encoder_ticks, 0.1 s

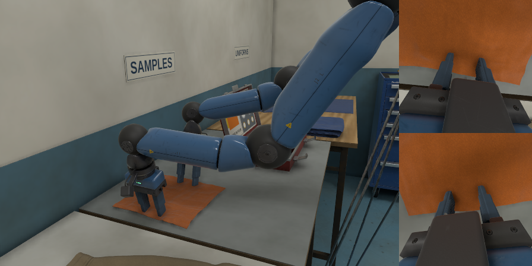R joints -31 47 32 13 -74 -70, 584 144 16, -3 24 -97, 99 13 0, 45. L joints 20 24 72 14 -100 -101, 558 338 17, 3 -24 -97, -99 -13 0, 43. Torso joints 683. Base. Camera 0 891 457, 56 -78 -28, -82 -57 -3
1697,2588,2408,2200,1206,1255,45,2281,2326,2871,2206,915,897,43,683,0,0,2048

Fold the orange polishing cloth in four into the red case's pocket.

1696,2591,2394,2201,1217,1252,37,2281,2326,2864,2206,921,895,38,683,0,0,2048
